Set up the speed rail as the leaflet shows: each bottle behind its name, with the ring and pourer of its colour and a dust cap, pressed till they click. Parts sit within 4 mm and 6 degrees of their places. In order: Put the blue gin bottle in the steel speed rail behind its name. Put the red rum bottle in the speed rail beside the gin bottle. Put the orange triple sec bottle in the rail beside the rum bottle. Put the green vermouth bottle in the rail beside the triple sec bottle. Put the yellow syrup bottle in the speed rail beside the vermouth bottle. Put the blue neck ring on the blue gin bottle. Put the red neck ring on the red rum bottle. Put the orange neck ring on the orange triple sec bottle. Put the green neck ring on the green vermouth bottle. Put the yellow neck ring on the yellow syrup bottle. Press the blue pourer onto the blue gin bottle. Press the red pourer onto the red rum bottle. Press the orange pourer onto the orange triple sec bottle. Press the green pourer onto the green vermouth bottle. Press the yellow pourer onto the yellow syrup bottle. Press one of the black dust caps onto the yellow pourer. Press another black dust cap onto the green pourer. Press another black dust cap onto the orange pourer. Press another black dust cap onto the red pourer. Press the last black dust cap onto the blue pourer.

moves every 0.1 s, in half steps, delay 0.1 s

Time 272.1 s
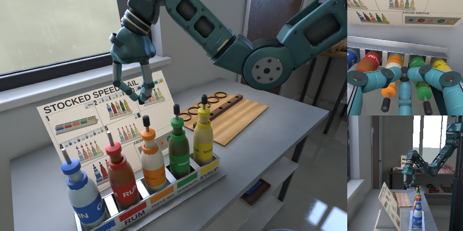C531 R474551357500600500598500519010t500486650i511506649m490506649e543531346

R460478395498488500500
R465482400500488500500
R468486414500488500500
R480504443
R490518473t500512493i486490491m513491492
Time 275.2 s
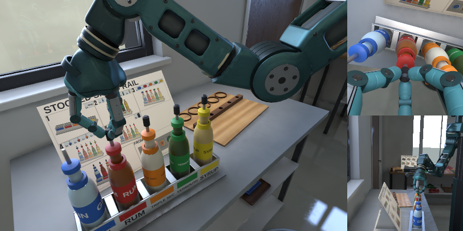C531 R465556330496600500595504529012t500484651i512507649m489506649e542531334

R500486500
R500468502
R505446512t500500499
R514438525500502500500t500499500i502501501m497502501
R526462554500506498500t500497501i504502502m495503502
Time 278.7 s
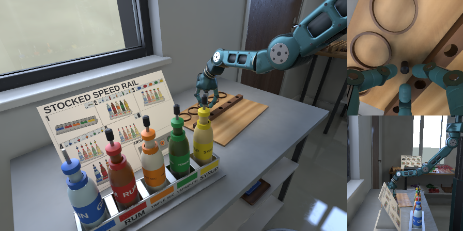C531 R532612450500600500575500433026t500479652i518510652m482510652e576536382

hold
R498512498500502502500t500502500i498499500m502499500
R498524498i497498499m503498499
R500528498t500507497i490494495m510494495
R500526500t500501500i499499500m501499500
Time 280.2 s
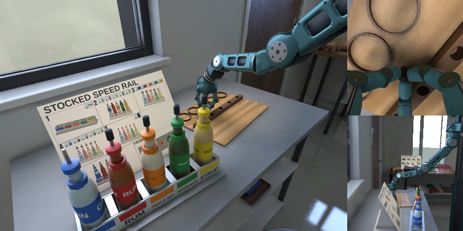C531 R532613449499600500574501433010t500485651i510506650m489506650e577538380

R471422438500482500500m514491491
R462430421500478500500t500513493i485491491m515491490
R457436413500476498500
R455436413498474498500
R455438413498474498500
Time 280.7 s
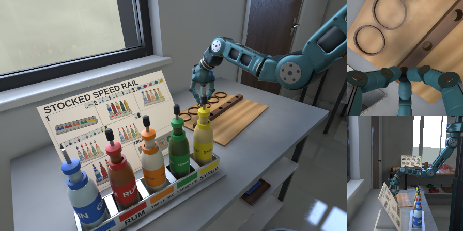C531 R523594431499600501584502446009t500485651i510506650m490506650e577546367

R453438413498474500500
R452440415498476500500
R447442414498476500500
R443444414498474498500
R440446416498472498500
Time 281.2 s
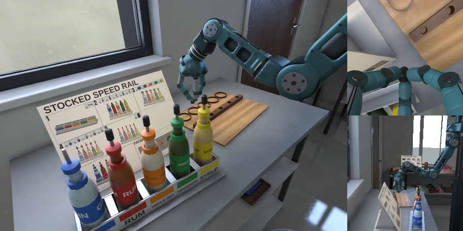C531 R511579409499600501594502466009t500485651i510506650m490506650e572546361

R436448419498472500500
R434450421500474500500
R432452421500474500500
R430456421498474500500
R428458421498474500500i486491491m514491491
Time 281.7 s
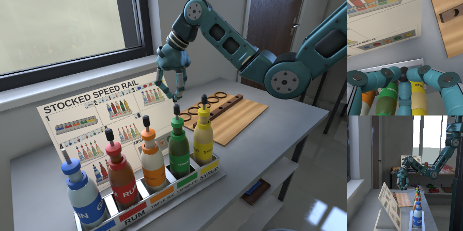C531 R494566388499600501599501490009t500485651i510506650m490506650e560541357

R426456421500474500500
R428458421500472500500
R430460421498472500500
R432464417498474500500i486491491m514490491
R434468415500476502500i486491491m514490491
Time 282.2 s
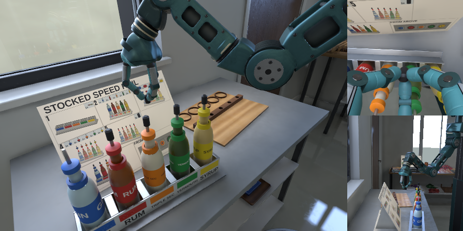C531 R476555368500600500599500514009t500485651i510506650m490506650e545531351

R435472409500482502500i486491491m514490491
R439476406500488502500i486491491m514490491
R441480404i487491491m514490491
R445484402498496500500i487491491m514490491
R446486400498494500500i487491491m514490491
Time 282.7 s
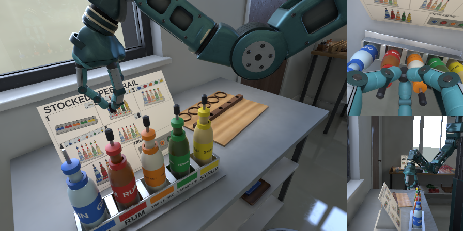C531 R459549344500600500597500526009t500485651i510506650m489506650e534521340

R447488402500494502500i487491491m514490491
R451492407500496502500i487491491m514490491
R458496419500496502500i487491491m514490491
R472508446i487491491m514490491
R486520473i487491491m514490491
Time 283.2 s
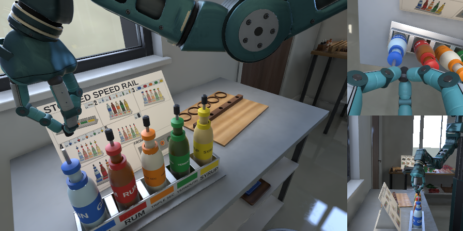C531 R447547320500600500595500530009t500485651i510506650m489506650e527509328

Rt500514493i487491491m514490491
R500506500i487490491m514490491
Ri487490491m514490491
Ri487490491m514490491
Ri487490491m514489491
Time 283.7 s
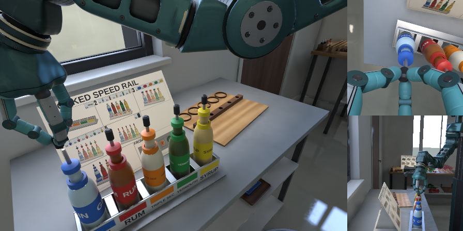C531 R446550318499600500595501530009t500485651i510506650m489506650e527510328

R502502500i487490491m514489490
R504504502498500502500i487490491m514489490
R504504502496500504500i487490491m514489490
R504504504i487490491m514489490
R502504502498500504500i487490491m514489490
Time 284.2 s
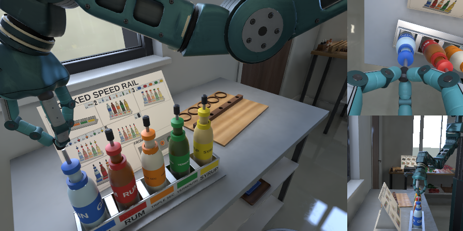C531 R447550319497600498595503530009t500485651i510506650m489506650e528513328

R504506500498500502500i487490491m514489490
R502512500498500502500i487490491m513489490
R500520500i487490491m513489490
R500526500i487490491m513489490
R502524500i487490491m513489491
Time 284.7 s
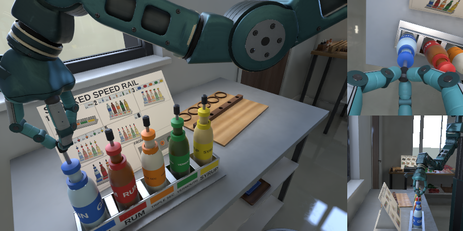C531 R447554319496600497595505530009t500485651i510506650m490506650e530515329

R502520500i487490491m513489491
R500520500i487490491m513489491
R500524500i487490491m513489491
R500528500i488490492m513489491
R500528500i488490492m513489491
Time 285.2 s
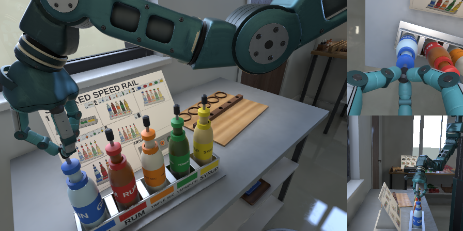C531 R447556319494600497595507530009t500485651i509505649m490506649e530516329

Rt500514492i488490492m512489491
Ri488490492m512489491
R502526500t500512494i485492491m515491491
R502524500
R500516500500500498500
R500508500500500500500t500510496i489494494m511493494
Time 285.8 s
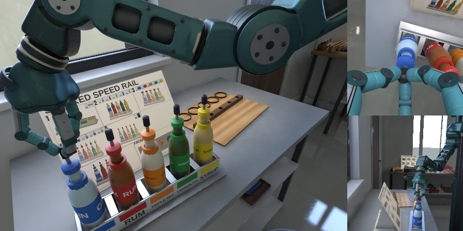C531 R447557319494600497595507530009t500485650i509505649m490506649e531517329

R500506500t500503498i496498498m504498498
R500504500t500500499i501500500m500500499
R500502500t500499500m499500500
R500500500t500499500
R500490500
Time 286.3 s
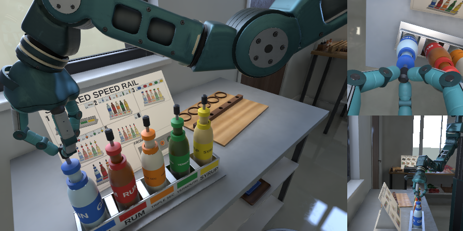C531 R447556319494600497595507530013t500483651i511506649m488507649e531517329

R500476500
R496454504i500500499
R491442513t500498500i504502500m497502500
R480444532t500490501i512507502m490506502
R471460546t500484501i517510503m484509502
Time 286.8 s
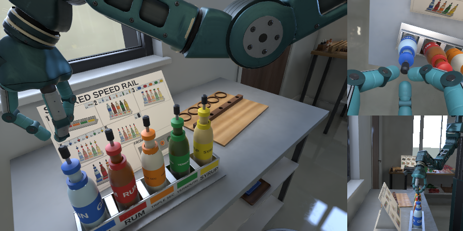C531 R445546321494600497595507530021t500479651i515509650m485509650e528511330

R473474544t500483502i517510503m483510503
R480484530t500489501i512507501m488507501
R491492515i507504501m493504501
hold
hold
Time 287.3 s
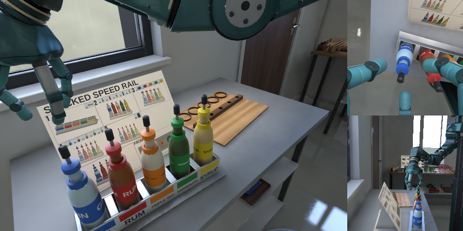C531 R441542328494600497595507530059t500462652i532519652m468519652e524504334

hold
hold
hold
hold
hold
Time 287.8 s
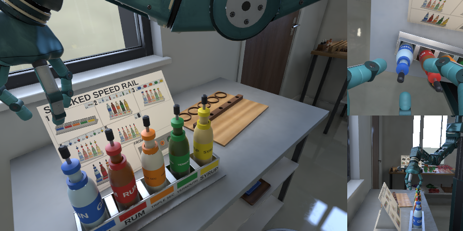C531 R441542328494600497595507530059t500462652i533519653m467519653e524504334

hold
hold
hold
hold
hold
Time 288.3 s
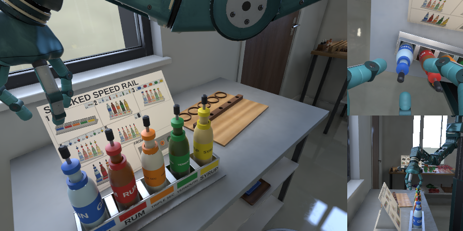C531 R441542328494600497595507530059t500462652i533519653m467519653e524505334

hold
hold
hold
hold
hold
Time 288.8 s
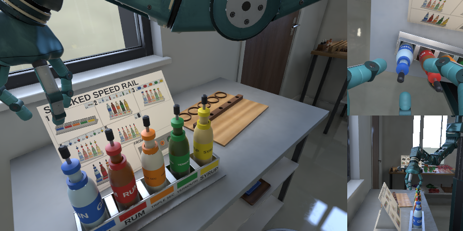C531 R441542328494600497595507530059t500462652i533519653m467519653e524505334

done
